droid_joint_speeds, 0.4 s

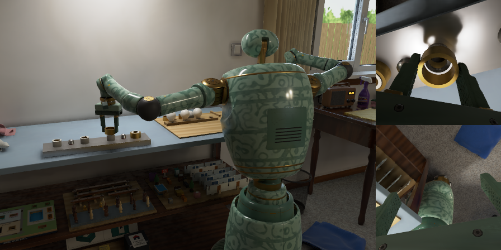R joints 139 72 -106 112 -118 125 16, 459 -369 171, 0 1 -100, -33 -94 -1, 110. L joints 123 116 -93 93 130 -130 -2, 259 674 80, 0 -1 -100, 42 91 -1, 49. Torso joints 184. Base. Camera -1203 734 522, 92 -27 -28, -28 -96 1

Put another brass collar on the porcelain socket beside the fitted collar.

[0.01, 0.00, 0.00, 0.00, 0.00, 0.01, 0.00, 0.00, 0.10, 0.01, -0.12, 0.01, -0.06, 0.00, 0.00, 0.65, -0.002, 0.000, 0.000, 0.000]
